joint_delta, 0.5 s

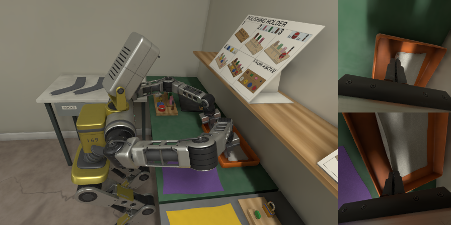R joints 115 31 -120 88 -84 64 -32, 563 -166 31, 33 -2 -94, 94 -6 33, 3. L joints 95 16 -91 75 79 -80 -34, 575 47 31, 33 -2 -94, 94 -7 33, 2. Torso joints 239. Base. Camera 95 -673 661, 22 80 -55, 97 -22 8

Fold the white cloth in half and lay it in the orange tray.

R498500501499508505495510 L497497502494510490495511 B500500500
